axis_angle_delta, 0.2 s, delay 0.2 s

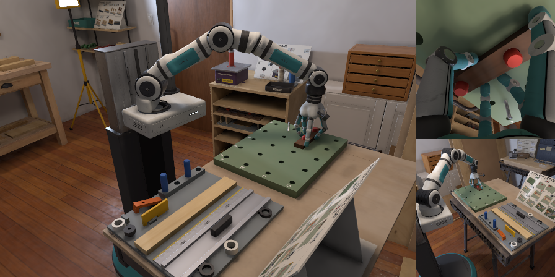R 583 423 910, -1 -2 -100, -100 -8 1, 44, tips 0 -32 146, 91 -32 144, 17 23 147, -18 23 147, -96 -31 143. Base. Camera 1155 -700 1523, -65 60 -46, 70 72 -5

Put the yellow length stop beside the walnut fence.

position: 0.0 -0.1 0.2; gripper: 5.8; thumb: 0.0 -0.5 0.0; index: 1.9 -0.4 -1.3; middle: 0.4 0.6 -0.1; ring: -0.3 0.5 0.0; little: -1.6 -0.6 -1.2
